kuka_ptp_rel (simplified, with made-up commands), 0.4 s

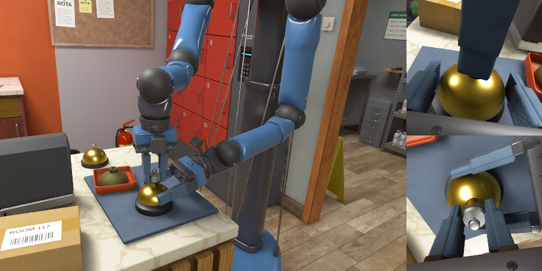R joints -36 49 46 0 -95 -28, 580 144 93, 0 0 -100, -90 44 0, 28. L joints -3 -10 96 45 -18 132, 576 143 53, 92 -26 -28, -27 -96 0, 81. Torso joints 711. Base. Camera 1002 669 442, -70 -63 -33, -68 73 6

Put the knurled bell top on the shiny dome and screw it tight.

R: PTP_REL {A1 0.06, A2 -0.18, A3 0.32, A4 0.18, A5 -0.02, A6 46.92}
R: GRIP(17.5)
L: PTP_REL {A1 -0.03, A2 0.00, A3 0.01, A4 -0.08, A5 0.02, A6 0.08}
L: GRIP(70.0)
